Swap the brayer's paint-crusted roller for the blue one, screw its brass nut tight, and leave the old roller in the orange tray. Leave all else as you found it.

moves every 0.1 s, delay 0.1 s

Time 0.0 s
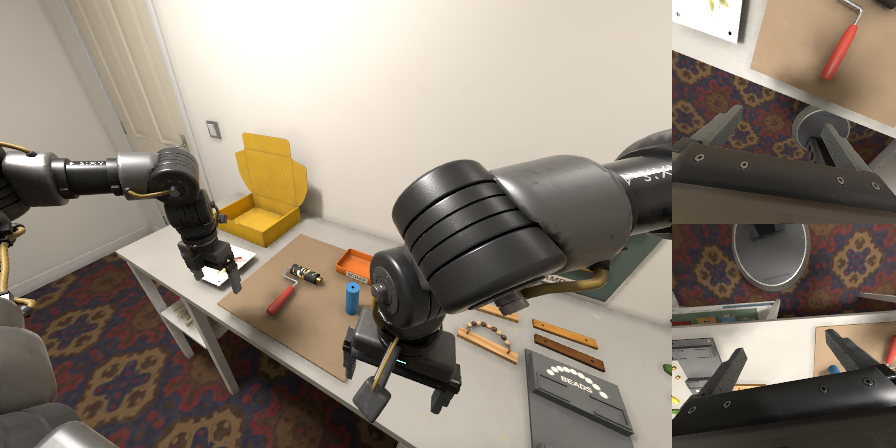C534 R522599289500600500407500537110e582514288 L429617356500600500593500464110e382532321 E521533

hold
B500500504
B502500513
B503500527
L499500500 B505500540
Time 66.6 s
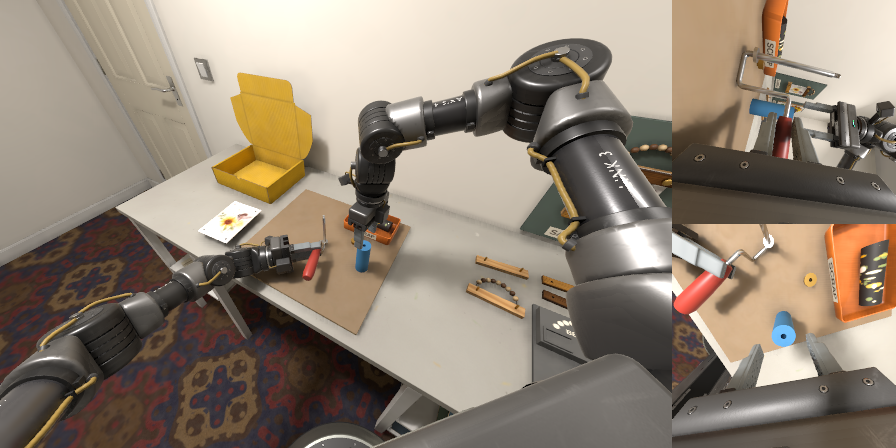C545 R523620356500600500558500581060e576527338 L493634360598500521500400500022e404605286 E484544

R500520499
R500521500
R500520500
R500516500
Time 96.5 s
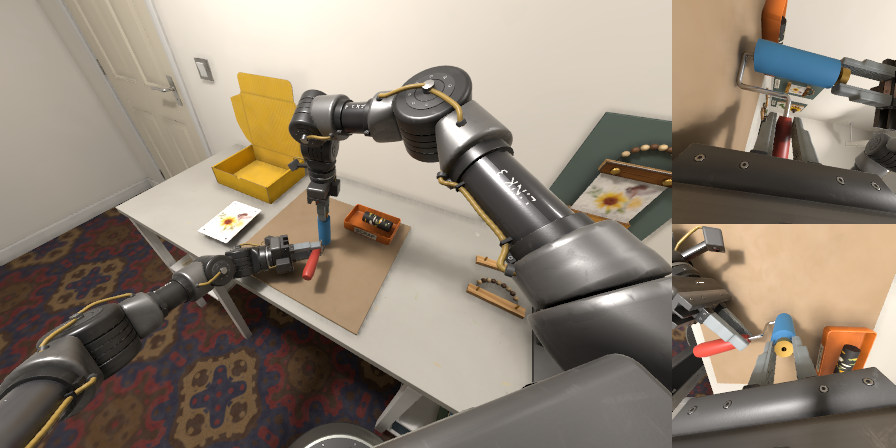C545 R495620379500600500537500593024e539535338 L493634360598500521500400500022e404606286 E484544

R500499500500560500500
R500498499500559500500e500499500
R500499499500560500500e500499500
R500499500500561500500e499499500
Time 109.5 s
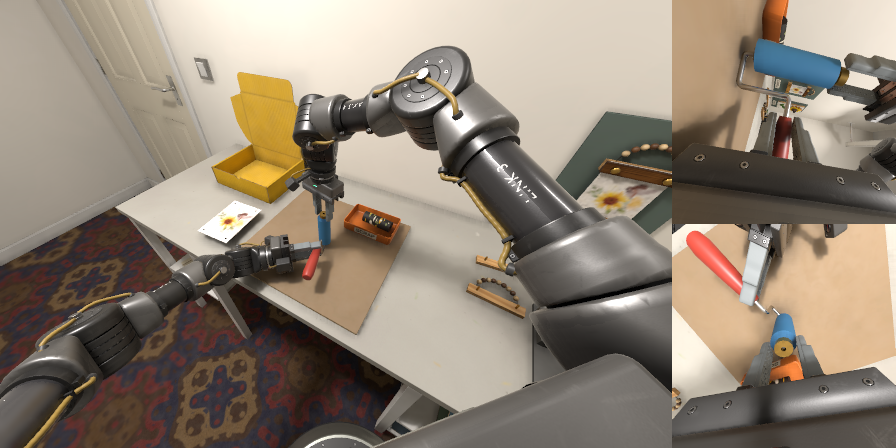C545 R495620379500600499427500568034e537529336 L493634360598500521500400500022e403605286 E484544

hold
hold
hold
hold
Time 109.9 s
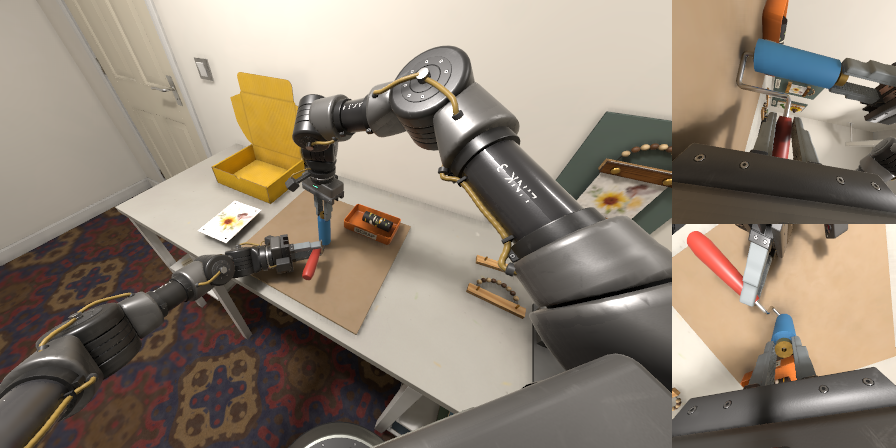C545 R495620379500600499427500568023e538529336 L493634360598500521500400500022e404605286 E484544

hold
hold
R500499500500522500500
R500499500500544500500
R500500500500556500500
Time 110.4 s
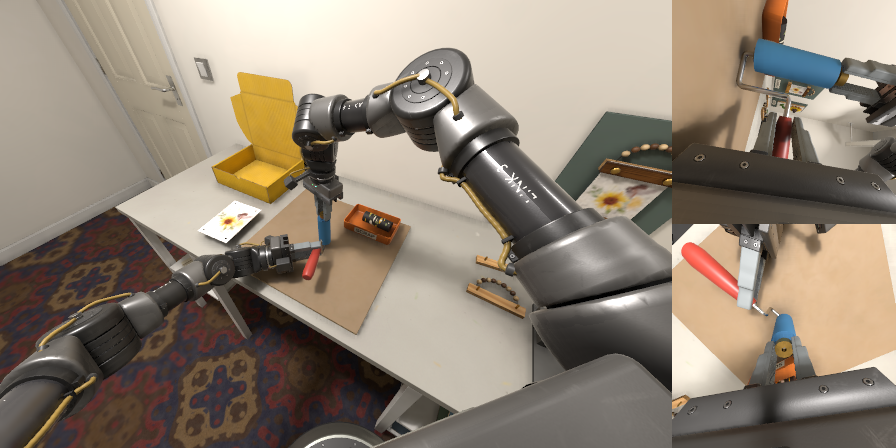C545 R495620379500600499441500581022e538529336 L493634360598500521500400500022e404605286 E484544

R500500500500558500500
R500500500500559500500
R500500500500560500500e500506502
R500500499500560499500
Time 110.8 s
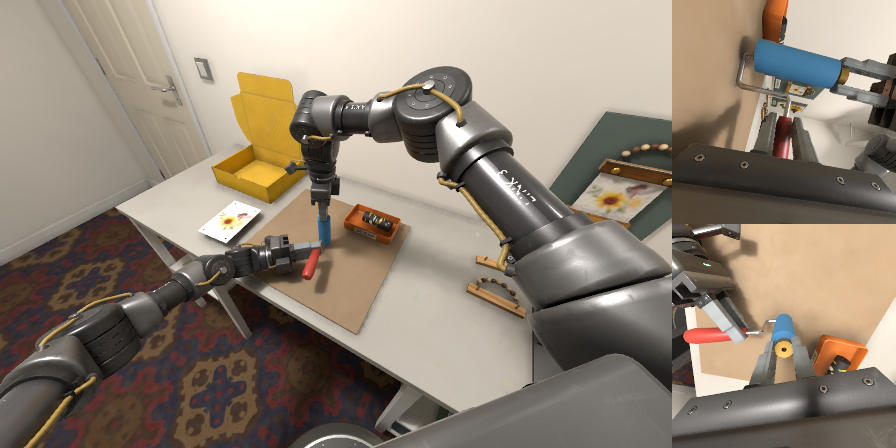C545 R495620379499600500518500598022e539535338 L493634360598500521500400500022e403605286 E484544

R500500499500560499500e501501500
R500500499500560500500e500499500
R500500499500560500500e500499500
R500500499499560500500e500500500
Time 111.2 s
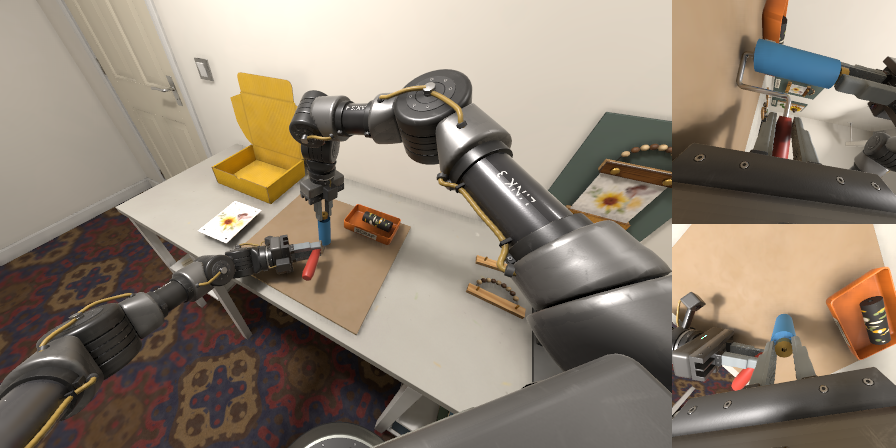C545 R495620379500600500585500553022e539535338 L493634360598500521500400500022e404605286 E484544

R500500499499560500500e500500500
R500500499499560500500e499500500
R500500499499560500500e499501500
R500500499499560500500e499501500
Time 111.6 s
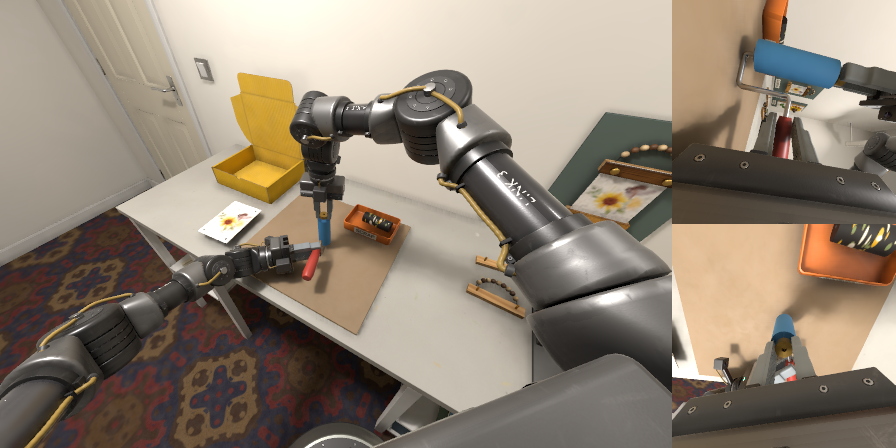C545 R495620379500600500596500473022e539536338 L493634360598500521500400500022e404605286 E484544

R500500499500560500500e499500500
R499500499500560500500e499500500
R499500499499560500500e499501500
R500500500499561500500e500501500
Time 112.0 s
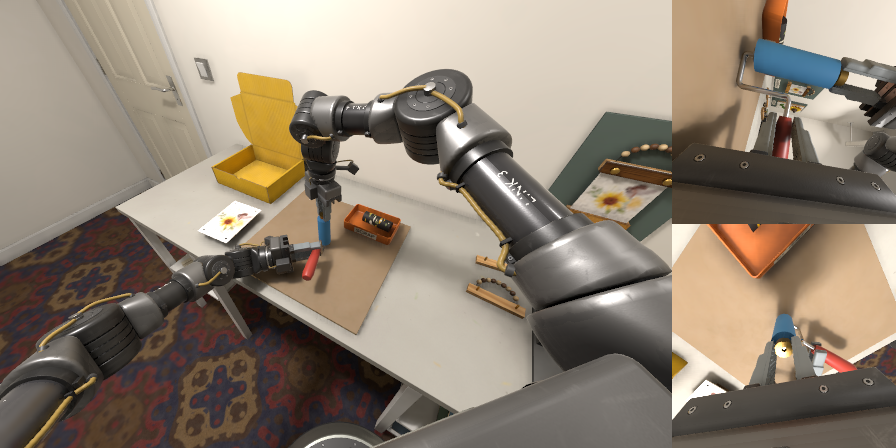C545 R495620379500600500545500411022e539535338 L493634360598500521500400500022e403606286 E484544

R500500500500560500500e500500500
R500500499500559500500e500500500
R500500499500558500500e499500500
R500500500499552500500e501501500
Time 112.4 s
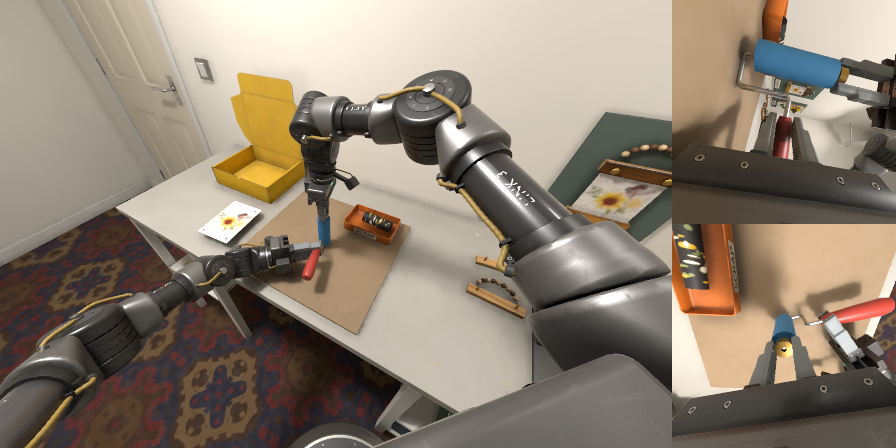C545 R495620379500600500464500407022e539536338 L493634360598500521500400500022e404605286 E484544

R500500500499541500500e501501500
R500500500500525500500
hold
hold
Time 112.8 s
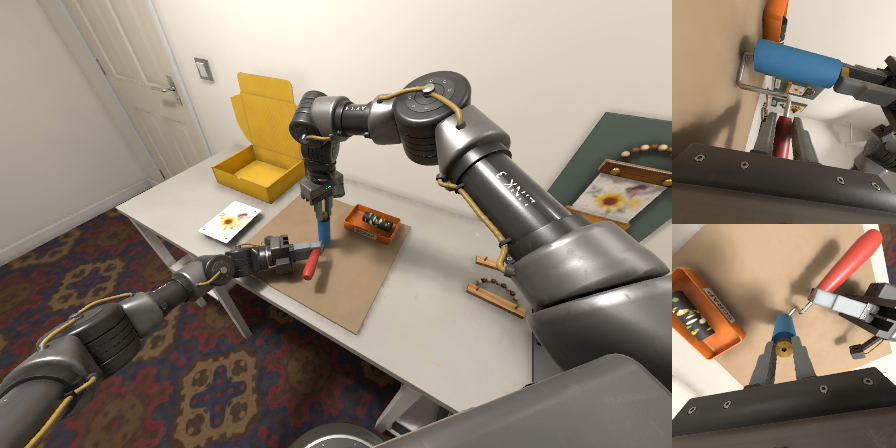C545 R495620379500600500425500434022e539536338 L493634360598500521500400500022e404605286 E484544

hold
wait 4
R500501500500516500500e499497499
R500501500500529500500
R500501500500524500500
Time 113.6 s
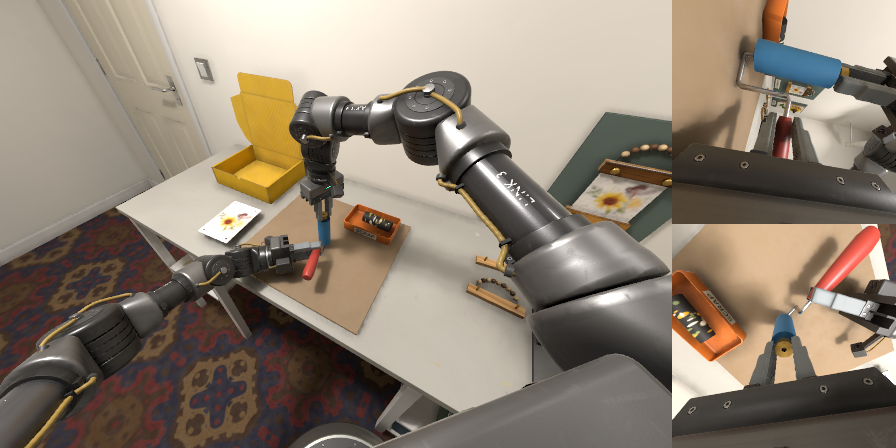C545 R495620379500600500420500440022e539535338 L493634360598500521500400500022e404605286 E484544

R500501500500511500500
hold
hold
R500501500500505500500
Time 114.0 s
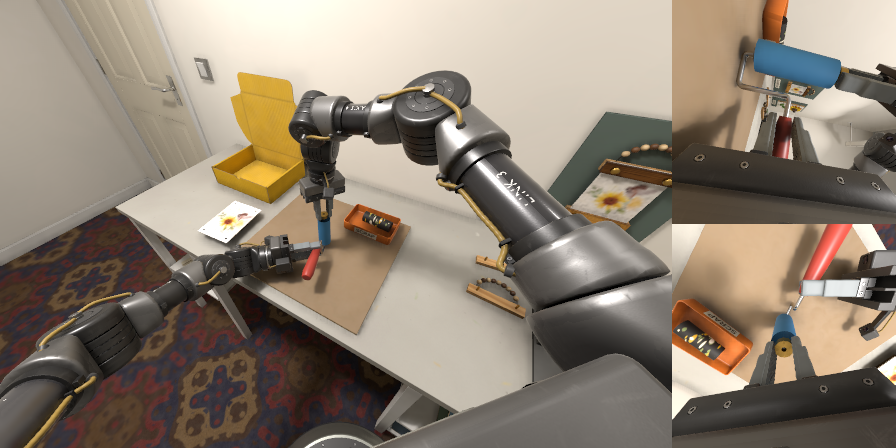C545 R495620379500600500410500457022e539536338 L493634360598500521500400500022e404605286 E484544

R500501500500509500500
hold
hold
R499501500500502501500
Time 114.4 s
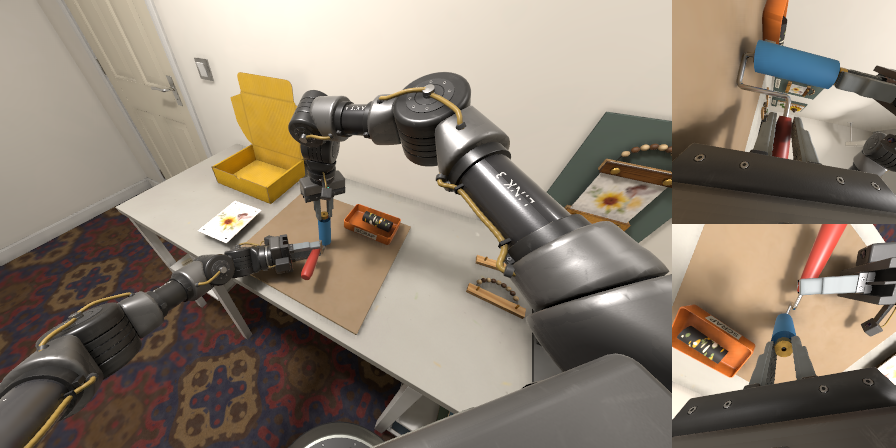C545 R495620379500600500407500463022e539536338 L492634360598500521500400500022e404605286 E484544

hold
hold
R500500500500500500500
hold
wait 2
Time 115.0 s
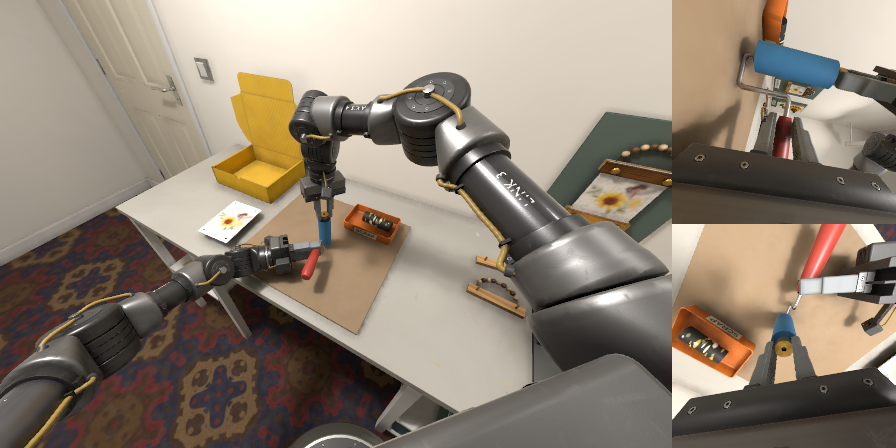C545 R495620379500600500407500463022e539536338 L492634360598500521500400500022e404605286 E484544

R500500500500500500500
hold
hold
hold
R500500500500500500524
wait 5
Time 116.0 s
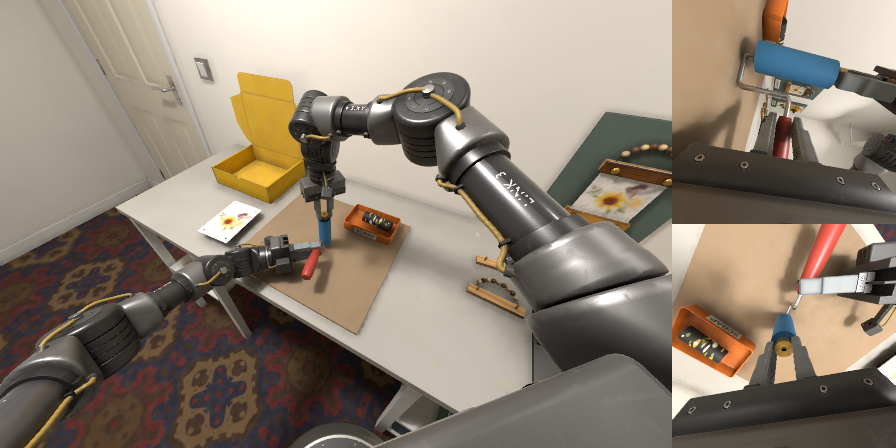C545 R495620379500600500407500463022e539536338 L493634360598500521500400500022e404605286 E484544

hold
hold
R500498499500501500500
R499490499500502501500
R500481499500502501500e502483497
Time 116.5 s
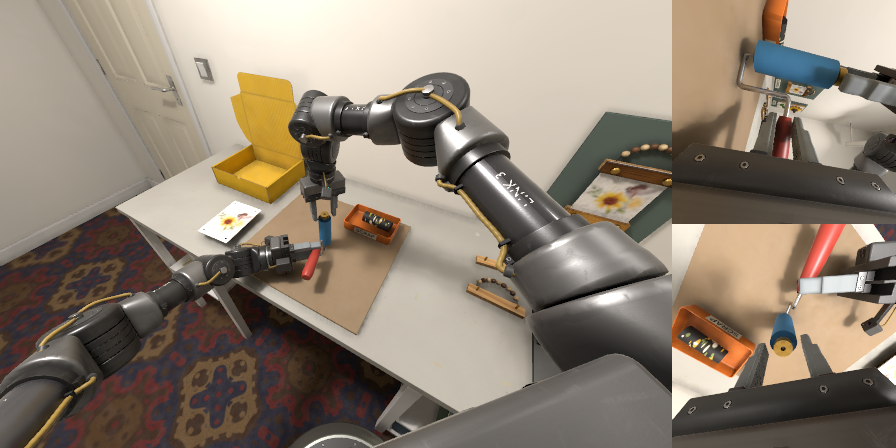C545 R495620379500600500407500463046e539536338 L493634360598500521500400500022e404605286 E484544

R503471498e504474495
R508466494e511469494
R518471485500497500500e528469497 L499499500501500503500
R528480477500494500500e542472499 L498499500503501507500
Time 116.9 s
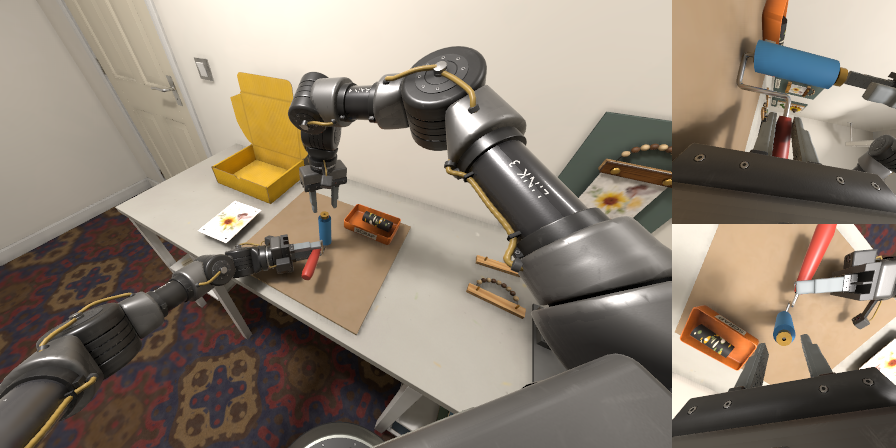C545 R496610378500600500406500465046e541527337 L493634360598500521500400500022e404605286 E484544

R536486471500492500500e552480501 L497499501505502512500
R540489468500492500500e555485499 L496500502507502515500
R541491467499492500500e554488497 L495501503507502517500
R540491467499493500500e550489494 L494502504508503517500
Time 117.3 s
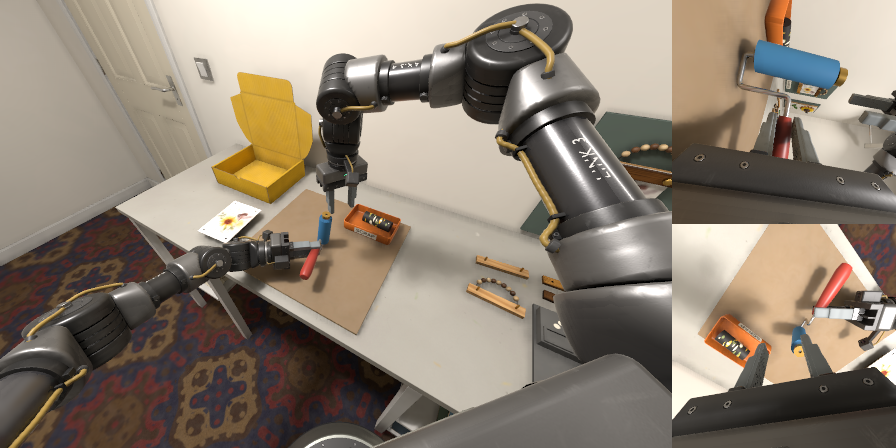C545 R509603367500600500410500456046e561518336 L492634361597513519515401494022e400599289 E484544

R536491469499493500500e544490492 L493503505508503517500
R532493473500494500500e537487489 L493505506508503518500
R525494480500495500500e525486489 L492506506508502518500
R517496486e516489491 L491506507508502518500
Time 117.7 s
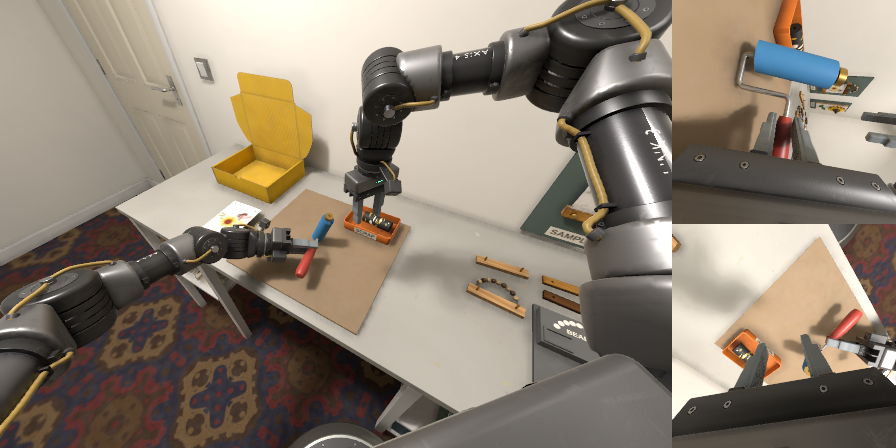C545 R524600355499600500415500448046e579514333 L489636363592535518538409483022e399588293 E484544

R508498493499499499500 L491507507507502517500
L491506508507503517500
R500500500 L490507509508503518500
L490507508508502518500
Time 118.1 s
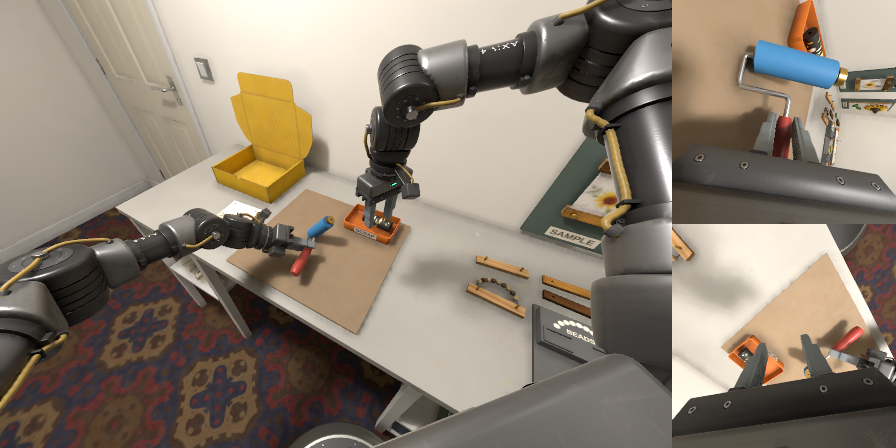C545 R528599351500600500416500445046e583510330 L486639366582554520558423472022e400578298 E484544

L491507507508502518500
L490506507508502518500
L490505508508503517500
L491504508508503517500
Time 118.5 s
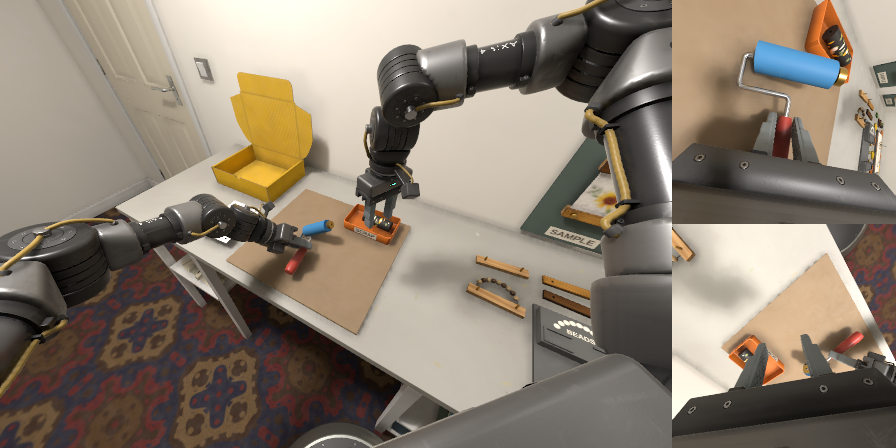C545 R528599351500600500416500446046e583510330 L481642369566571524574444463022e404570301 E484544

L491505507508502518500
L492505506508502518500e516483509
L493506506508502518500e518484508
L494507504507503517500e519486507
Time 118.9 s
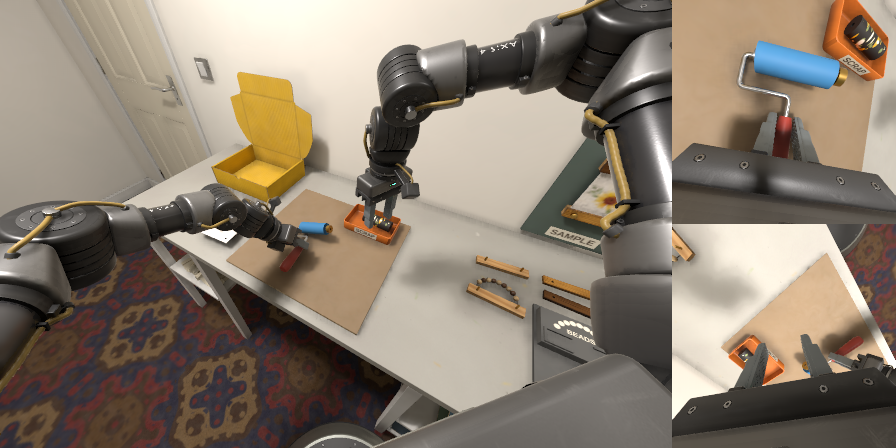C545 R528599351500600500416500446046e583510330 L478644372548582531584468455022e410563304 E484544

L494507504507503517500
L495506503507502515500
L497505501505501511500
L498505500503501507534
